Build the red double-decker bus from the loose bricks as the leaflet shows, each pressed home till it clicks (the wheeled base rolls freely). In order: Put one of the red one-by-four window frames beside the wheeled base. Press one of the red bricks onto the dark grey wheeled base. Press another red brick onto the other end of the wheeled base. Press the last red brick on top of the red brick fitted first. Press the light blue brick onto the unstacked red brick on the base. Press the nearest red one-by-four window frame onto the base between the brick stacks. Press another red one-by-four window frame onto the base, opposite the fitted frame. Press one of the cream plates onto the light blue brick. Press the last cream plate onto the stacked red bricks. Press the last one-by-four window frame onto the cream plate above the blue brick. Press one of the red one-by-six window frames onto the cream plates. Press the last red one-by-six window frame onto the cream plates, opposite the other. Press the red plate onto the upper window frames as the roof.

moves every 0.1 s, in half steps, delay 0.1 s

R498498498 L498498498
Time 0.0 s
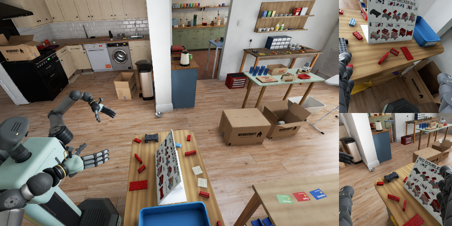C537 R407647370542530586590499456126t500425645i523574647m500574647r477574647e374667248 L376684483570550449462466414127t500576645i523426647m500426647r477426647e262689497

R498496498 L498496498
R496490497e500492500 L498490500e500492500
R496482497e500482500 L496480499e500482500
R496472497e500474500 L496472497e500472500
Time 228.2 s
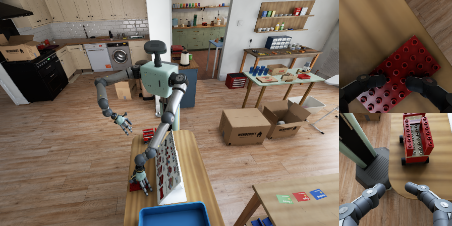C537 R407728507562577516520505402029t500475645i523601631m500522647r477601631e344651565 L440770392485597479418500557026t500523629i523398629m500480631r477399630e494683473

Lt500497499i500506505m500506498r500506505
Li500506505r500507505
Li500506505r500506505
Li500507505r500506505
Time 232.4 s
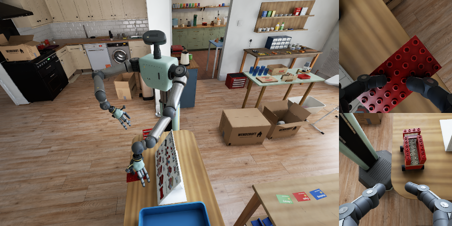C537 R407711507562577516519505402029t500475645i523601631m500522647r477601631e344634565 L440740392485597480418499558026t500524629i523410638m500481631r477409638e497674477

L504496503e482510517
Le481508515
L502496509e483510515
L503490527498498498500e493526525
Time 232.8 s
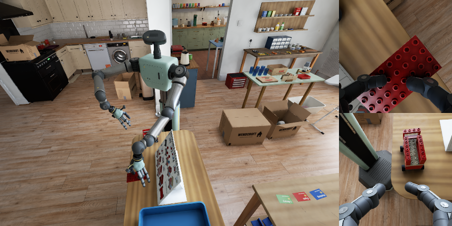C537 R407711507562577516520505402029t500475645i523601631m500522647r477601631e344634565 L440740392485597479418499558026t500524629i523410638m500481631r477409638e494678482

L506484552
L509484581
L511488600
L512492608
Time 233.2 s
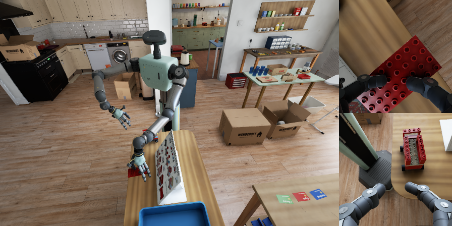C537 R407711507562577516520505402029t500475645i523601631m500522647r477601631e344634565 L441737402486597478418500557026t500524629i523410638m500481631r477409638e495689492

L511494610t500497499i500500501m500505498r500501501
L510498608i500502502r500502502
L510500608502498498500t500496499i500504503m500506498r500504503
L510498606i500503502r500505503
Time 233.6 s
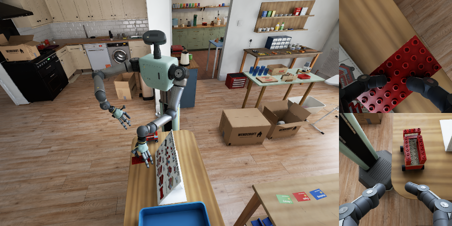C537 R407711507562577516520505402029t500475645i523601631m500522647r477601631e344634565 L443736425485596478418501557026t500524629i523410639m500481631r477410639e501702510

L510498608i500503501r500503501
L510498606i500502501m500506497r500502501
L512500606i500503501r500503501e535520560
L512500608502500500500i500504502r500503502e538516556
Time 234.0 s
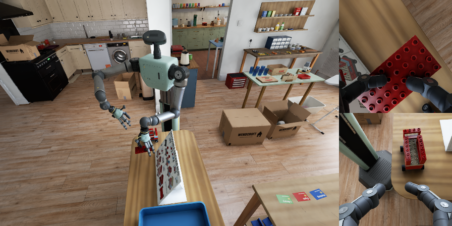C537 R407711507562577516520505402029t500475645i523601631m500522647r477601631e344634565 L445735448486597478417501556026t500524629i523414641m500481631r477414641e510709525

L510498608e545512550
L510498606e549508540
L510500604502500498500e553504531
L510500604e557500519
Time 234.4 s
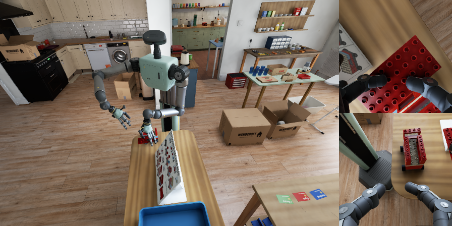C537 R407711507562577516520505402029t500475645i523601631m500522647r477601631e344634565 L447735472486597479417500556026t500524629i523417643m500481631r477417643e521712536

L510500606502498500500
L512500608
L511502602502500500500
L507506579
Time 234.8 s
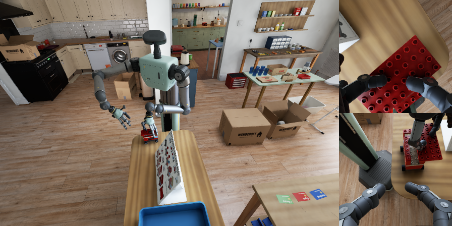C537 R407711507562577516520505402029t500475645i523601631m500522647r477601631e344634565 L450734495487597479416501555026t500524629i523418643m500481631r477417643e535711539

L505508556
L503510527
L500510508t500497499i500498499m500504498r500499499
L500506502i500496498r500496497
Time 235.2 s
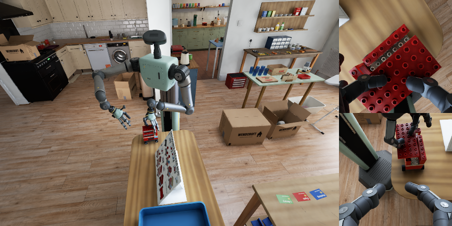C537 R407711507562577516520505402029t500475645i523601631m500522647r477601631e344634565 L451736507487597479416501555026t500524629i523418643m500481631r477417643e542710537

Li500494497r500494497
L502500500i500494497r500494497
Li500496497r500496497
hold
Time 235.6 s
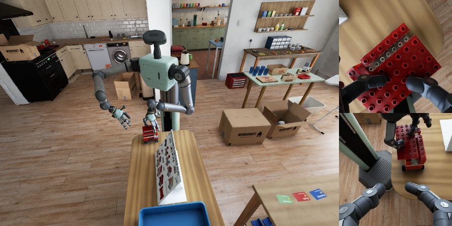C537 R407711507562577516520505402029t500475645i523601631m500522647r477601631e344634565 L451737507487597479416501555026t500524629i523412640m500481631r477412640e542710537

hold
L500500498
hold
L500500498
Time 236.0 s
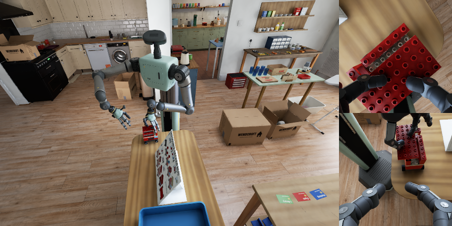C537 R407711507562577516520505402029t500475645i523601631m500522647r477601631e344634565 L451737507487597479416501555026t500524629i523411639m500481631r477411638e542710537

hold
L502498500
hold
L503498494
L505496483502500502500
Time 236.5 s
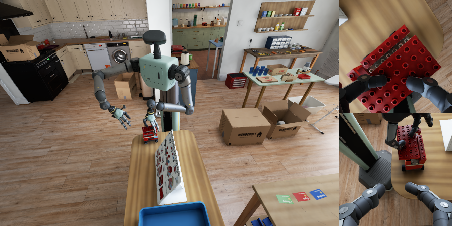C537 R407711507562577516520505402029t500475645i523601631m500522647r477601631e344634565 L450737506487597479416500555026t500524629i523411638m500481631r477411638e542710537

L507496475501502504500
L507498475
L506500481500500502500
L504504491
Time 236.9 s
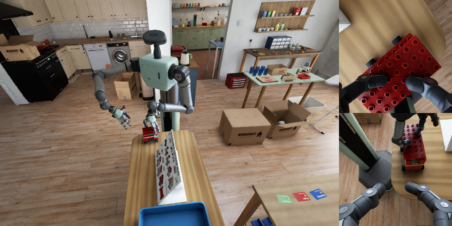C537 R407711507562577516520505402029t500475645i523601631m500522647r477601631e344634565 L451737502485597480417498556026t500524629i523411638m500481631r477411638e541710541

L502504500
L502504502
hold
L502502500
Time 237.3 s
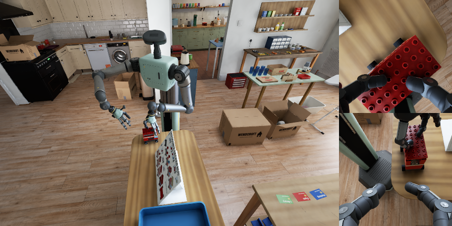C537 R407711507562577516519505402029t500475645i523601631m500522647r477601631e344634565 L452738500485597480417498555026t500524629i523411638m500481631r477411638e541710542

L502502500
L502506502
hold
L502502502
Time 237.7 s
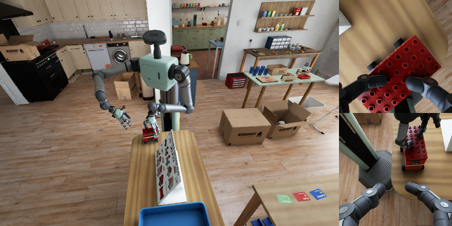C537 R407711507562577516520505402029t500475645i523601631m500522647r477601631e344634565 L451739500485597480417498555026t500524629i523411638m500481631r477411638e541710541

hold
Li500499500r500499500
Lt500497498i500500501m500505498r500500501
L502500502t500496498i500503502m500506498r500502502
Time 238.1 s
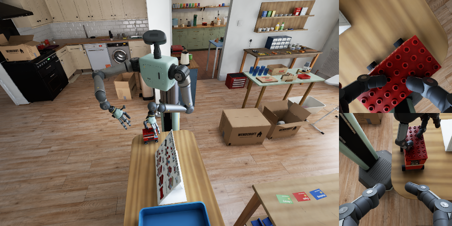C537 R407711507562577516520505402029t500475645i523601631m500522647r477601631e344634565 L451739500485597480417498555026t500524629i523410638m500481631r477410638e541710541

L502496502i500505503r500505503
L502492502r500505503
Lt500497499i500503502m500504499
L500498502498502502500i500499500r500499500
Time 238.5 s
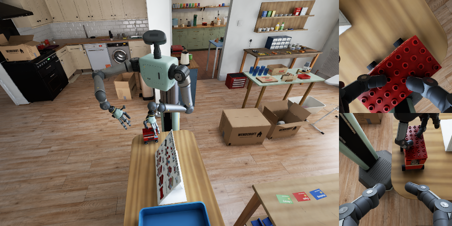C537 R407711507562577516520505402029t500475645i523601631m500522647r477601631e344634565 L452738500485597480417498555026t500524629i523414641m500481631r477414641e541710541

Li500497498r500497498
L502502502500500500500
L502506502i500497498r500497498
L502506500
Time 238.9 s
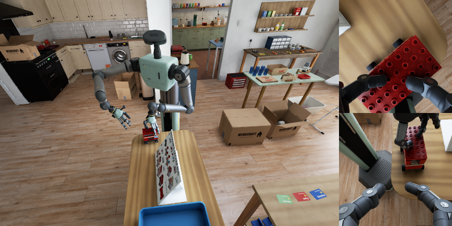C537 R407711507562577516520505402029t500475645i523601631m500522647r477601631e344634565 L451739501484597480417498556026t500524629i523412640m500481631r477412640e542710541

hold
hold
hold
L502498502t500497498i500501501m500505498r500501501
L502494502t500496498i500503502r500503501
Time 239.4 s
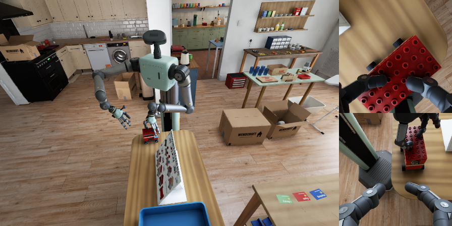C537 R407711507562577516519505402029t500475645i523601631m500522647r477601631e344634565 L451739501484597480417498556026t500524629i523410639m500481631r477410639e542710541

L502494500t500497498r500503502
Li500501500m500504499r500501500
L504500501502498502500
Li500498498r500498499
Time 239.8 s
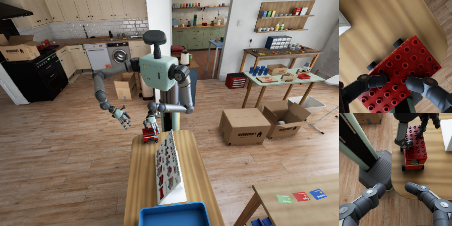C537 R407711507562577516520505402029t500475645i523601631m500522647r477601631e344634565 L451738500484597480417498556026t500524629i523412640m500481631r477412640e541710541

L502504502500500500500t500498499m500504498r500498499
L502506502
hold
hold
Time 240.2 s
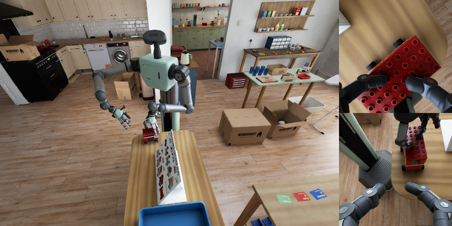C537 R407711507562577516519505402029t500475645i523601631m500522647r477601631e344634565 L451739500484597480417497555026t500523629i523411639m500480631r477410639e542710542

L502508502
L502512502t500497499m500505498
L504516503i500501501r500502501
L504520503500500500500i500503502m500506499r500503502
